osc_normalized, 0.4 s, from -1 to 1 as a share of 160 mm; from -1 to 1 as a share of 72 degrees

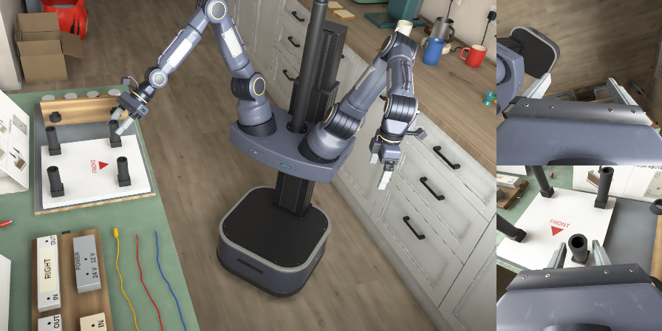R 558 -439 941, 76 -21 -62, -28 -96 -1, 50. L 355 416 1037, 0 0 -100, 87 50 0, 110. Base. Camera 1496 555 1879, -70 -35 -63, -51 86 9

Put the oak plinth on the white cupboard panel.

[0.004, 0.007, 0.038, 0.000, 0.000, 0.000, 0.09, 0.000, 0.000, 0.033, 0.000, 0.000, 0.000, -1.00, 0.000, 0.000, 0.000]
